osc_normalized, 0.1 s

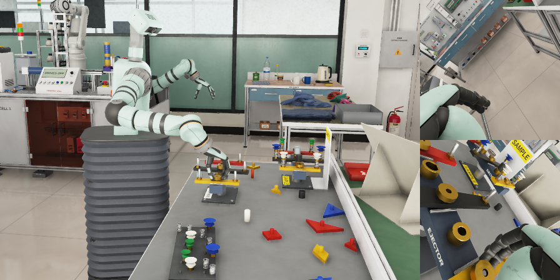R 310 -658 913, 0 0 -100, 99 13 0, 22, tips 8 20 104, 20 54 105, 6 55 105. L 400 411 1039, 0 0 -100, -98 17 0, 81, tips 13 10 103, 18 -89 104, 3 -90 105. Base. Camera 79 -2085 1382, 14 96 -23, 99 -14 1

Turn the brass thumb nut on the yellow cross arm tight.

[-0.002, -0.003, 0.000, 0.000, 0.002, -0.165, 0.87, 0.008, 0.020, -0.014, -0.002, -0.009, -0.007, 0.001, -0.010, -0.008, 0.000, 0.000, 0.000, 0.000, 0.000, 0.000, -1.00, 0.000, 0.000, 0.000, 0.000, 0.000, 0.000, 0.000, 0.000, 0.000, 0.000, 0.000, 0.000]
